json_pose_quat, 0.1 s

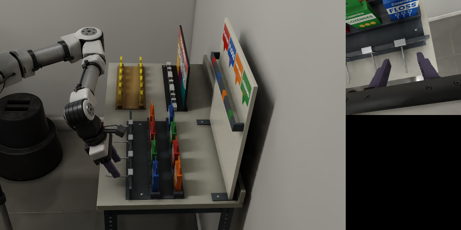R 633 -162 76, 42 0 -91, 0 -100 0, 56. Base. Camera 677 -1064 971, 10 79 -61, 99 -8 6
{"arm": {"position": [0.633, -0.162, 0.076], "rotation": [0.002, 0.977, 0.001, 0.215], "gripper": 0.056}, "base": [0.000, 0.000, 0.000]}

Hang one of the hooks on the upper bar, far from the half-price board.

{"arm": {"position": [0.641, -0.161, 0.043], "rotation": [0.003, 0.976, 0.001, 0.217], "gripper": 0.024}}
